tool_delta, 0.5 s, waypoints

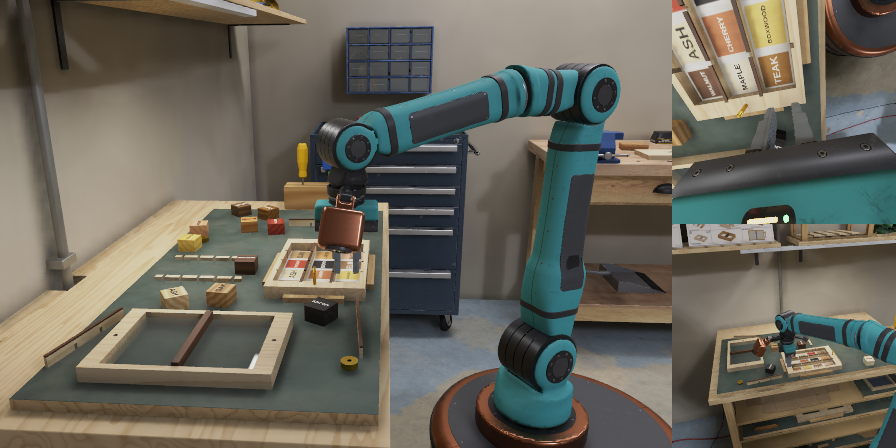R 15 381 978, 0 100 1, 100 0 -4, 22. Base. Camera 466, 0 29 96, 100 1 0

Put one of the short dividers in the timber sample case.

R378524513499499495500 B500500500
